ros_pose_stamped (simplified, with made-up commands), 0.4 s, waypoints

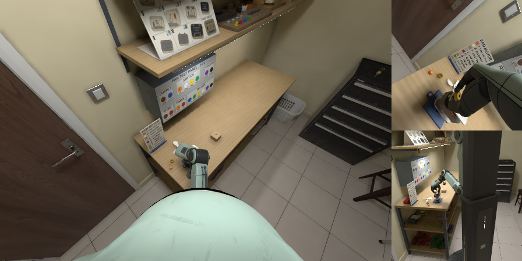R 533 99 140, 30 -16 -94, 47 88 0, 12, tips 22 35 148, 20 80 150, 8 52 90, -13 48 79. Base. Head 5 52. Camera 106 7 956, 61 5 -79, 9 -100 0
pose: {position: {x: 0.5329, y: 0.0988, z: 0.1401}, orientation: {x: 0.237, y: 0.956, z: -0.040, w: 0.169}}
gripper: {position: 0.0121}
thumb: {thumb_x: 0.0217, thumb_y: 0.0351, thumb_z: 0.1484}
index: {index_x: 0.0203, index_y: 0.0804, index_z: 0.1499}
middle: {middle_x: 0.0079, middle_y: 0.0522, middle_z: 0.0900}
ring: {ring_x: -0.0133, ring_y: 0.0482, ring_z: 0.0794}
base: {forward: 0.0000, left: 0.0000, turn_left: 0.000}
head: {pan: 0.087, tilt: 0.908}

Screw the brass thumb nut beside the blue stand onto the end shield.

pose: {position: {x: 0.5452, y: 0.0945, z: 0.1405}, orientation: {x: 0.238, y: 0.956, z: -0.041, w: 0.169}}
gripper: {position: 0.0144}
thumb: {thumb_x: 0.0193, thumb_y: 0.0321, thumb_z: 0.1491}
index: {index_x: 0.0203, index_y: 0.0786, index_z: 0.1503}
middle: {middle_x: 0.0078, middle_y: 0.0521, middle_z: 0.0900}
ring: {ring_x: -0.0133, ring_y: 0.0482, ring_z: 0.0786}
base: {forward: 0.0001, left: 0.0000, turn_left: 0.001}
head: {pan: 0.089, tilt: 0.908}
